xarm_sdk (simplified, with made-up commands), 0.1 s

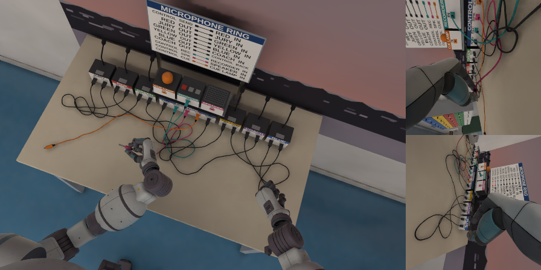R 561 -441 215, 62 -35 -70, 49 87 0, 11, tips 21 35 153, 23 80 155, 9 54 92. L 556 154 87, 1 82 -57, -99 -6 -10, 0, tips 19 -46 153, 25 -72 155, 9 -56 78. Base. Camera 218 -181 1477, 34 5 -94, 34 -94 7
right.set_servo_cartesian([560.9, -440.8, 214.9, 180.0, 45.3, 150.5])
right.set_gripper_position(80)
right.move_thumb(21.4, 35.4, 152.9)
right.move_index(23.5, 80.2, 154.8)
right.move_middle(8.6, 53.9, 92.4)
left.set_servo_cartesian([555.8, 154.2, 86.6, -170.3, 54.9, -78.5])
left.set_gripper_position(0)
left.move_thumb(19.1, -45.6, 152.9)
left.move_index(24.6, -72.5, 155.4)
left.move_middle(9.1, -55.9, 78.3)
base.move(0.0, 0.0, 0.0)

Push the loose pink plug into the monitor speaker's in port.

right.set_servo_cartesian([560.9, -441.0, 214.4, 180.0, 45.3, 150.5])
right.set_gripper_position(78)
right.move_thumb(20.8, 35.8, 152.9)
right.move_index(23.4, 80.1, 154.8)
right.move_middle(8.5, 54.2, 92.2)
left.set_servo_cartesian([576.3, 133.2, 105.3, -170.2, 54.6, -88.3])
left.move_thumb(22.3, -62.7, 147.5)
left.move_index(27.3, -53.8, 148.5)
left.move_middle(9.1, -55.9, 78.2)
